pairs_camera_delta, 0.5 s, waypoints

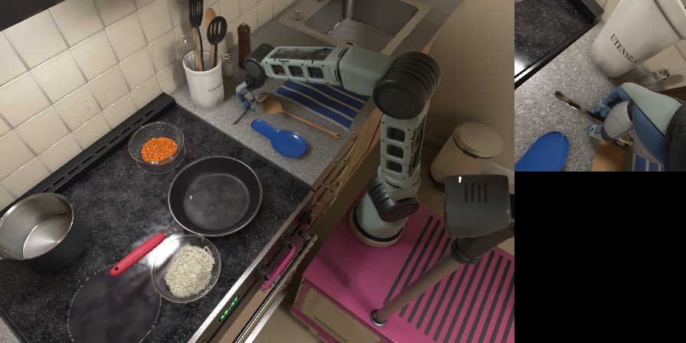R -29 -224 1170, 21 68 70, -69 -40 60, 24, tips 12 21 104, 18 58 106, 3 58 105, -10 58 102, -23 60 92. Camera 857, 0 -57 -82

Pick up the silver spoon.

position x=+0 y=+7 z=+10 rotation rx=+0.1 ry=-0.1 rz=+0.0 grip=-1 thumb thumb_x=+0 thumb_y=+0 thumb_z=+0 index index_x=+0 index_y=-1 index_z=-1 middle middle_x=+0 middle_y=+0 middle_z=+0 ring ring_x=+0 ring_y=+0 ring_z=+0 little little_x=+0 little_y=+0 little_z=+0
